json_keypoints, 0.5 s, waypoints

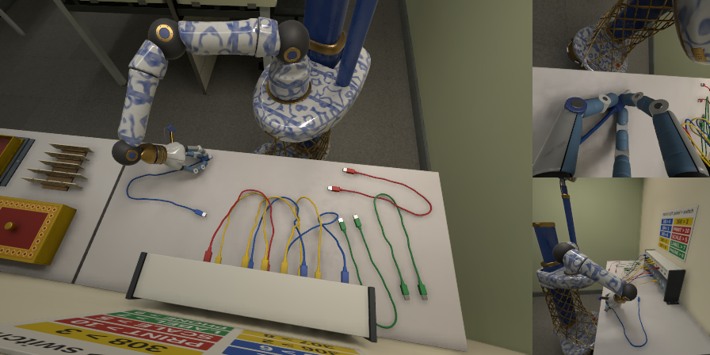R 419 -133 817, -61 33 -72, 9 93 35, 12, tips 0 -14 145, 9 5 146, -14 10 145. Base. Camera 629 330 1566, -32 -28 -90, -56 83 -5
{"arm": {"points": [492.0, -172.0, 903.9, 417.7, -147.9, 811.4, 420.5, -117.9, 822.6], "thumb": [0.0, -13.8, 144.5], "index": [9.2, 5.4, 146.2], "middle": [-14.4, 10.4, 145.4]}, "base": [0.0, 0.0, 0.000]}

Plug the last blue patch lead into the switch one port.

{"arm": {"points": [492.2, -172.0, 916.1, 418.5, -142.1, 825.6, 420.3, -123.4, 832.6], "thumb": [0.0, -10.9, 143.4], "index": [3.2, 2.0, 143.2], "middle": [-7.8, 4.6, 142.2]}, "base": [0.1, 0.1, 0.000]}
